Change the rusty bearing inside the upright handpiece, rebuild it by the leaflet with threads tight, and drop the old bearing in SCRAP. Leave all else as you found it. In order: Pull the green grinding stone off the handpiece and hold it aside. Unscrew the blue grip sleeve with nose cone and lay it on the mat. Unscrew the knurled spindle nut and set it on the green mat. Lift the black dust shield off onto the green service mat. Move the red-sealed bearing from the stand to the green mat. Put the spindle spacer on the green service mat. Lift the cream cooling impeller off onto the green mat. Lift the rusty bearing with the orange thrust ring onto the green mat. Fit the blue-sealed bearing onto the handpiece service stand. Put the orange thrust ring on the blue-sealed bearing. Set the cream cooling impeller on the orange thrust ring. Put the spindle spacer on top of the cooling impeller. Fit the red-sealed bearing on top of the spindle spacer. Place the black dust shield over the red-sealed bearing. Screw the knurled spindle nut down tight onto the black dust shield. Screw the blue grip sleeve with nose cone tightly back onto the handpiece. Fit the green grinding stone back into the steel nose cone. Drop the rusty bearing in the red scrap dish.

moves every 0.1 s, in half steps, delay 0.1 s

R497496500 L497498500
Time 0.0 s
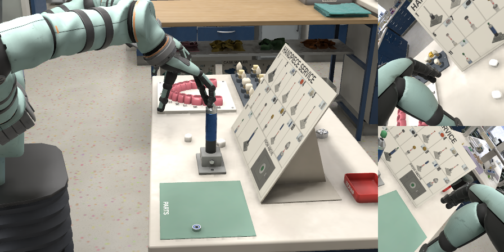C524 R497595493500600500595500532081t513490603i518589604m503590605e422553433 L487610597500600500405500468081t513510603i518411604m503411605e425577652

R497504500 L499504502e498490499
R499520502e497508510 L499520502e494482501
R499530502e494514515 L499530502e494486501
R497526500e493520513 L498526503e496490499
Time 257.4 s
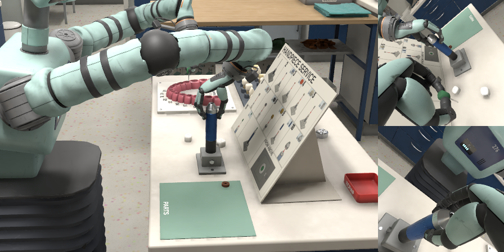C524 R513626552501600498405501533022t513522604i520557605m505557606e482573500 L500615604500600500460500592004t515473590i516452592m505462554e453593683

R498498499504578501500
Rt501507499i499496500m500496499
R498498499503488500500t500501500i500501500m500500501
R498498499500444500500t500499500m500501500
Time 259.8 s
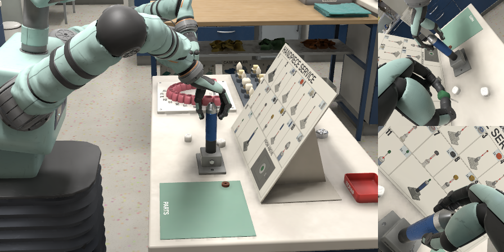C524 R513626552500600499595501532034t513516605i520563606m505563605e467557478 L500615604500600500460500592004t515473590i516452592m505462554e453594683

R501496496503426500500
R501496498503454500500i500494500m500495500
R500498500502482501500t500505500i500494500m500495500
Rt499500499i500499499m500495500
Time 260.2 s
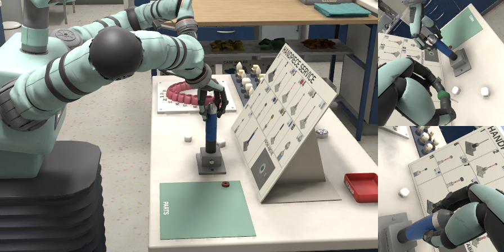C524 R513625552501600500576500565025t513520605i520558606m505558605e466562471 L500615603500600500460500592004t515473590i516452592m505462554e453594683

Rt499502499i499497499m500499500
Rt500508498i499496499m500499499
Rt501514497i499493499m500497498
Rt501514497m500496498
R497498498i499493498
Rm500495499
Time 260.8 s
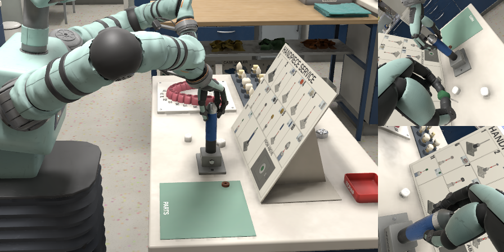C524 R513626552500600500576500565023t513522604i520557606m506557605e466562471 L500615604500600500460500592004t515473590i516452592m505462554e453593683

hold
hold
R498498499500518500500
R497498500500538500500
R496498499500558500500
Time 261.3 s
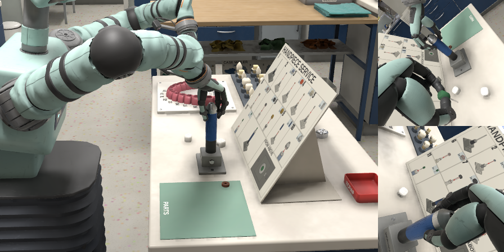C524 R513626552500600500584500554023t513521604i520557605m506557605e466561473 L500615604500600500460500592004t515473590i516452592m505462554e453593683

R497500500500576500500
R498498499500584500500t502514496i499492498m499494497
R498498499500584500500e511468577
R498498499498584499500
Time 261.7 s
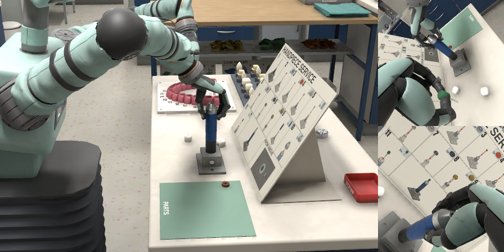C524 R513626552500600501600500496023t513521604i520556605m505557605e468554485 L500615604500600500460500592004t515473590i516452592m505462554e453593682

R498498499498584499500m500495498
R498498499500584500500
R498498499500584500500
R498498499500582500500
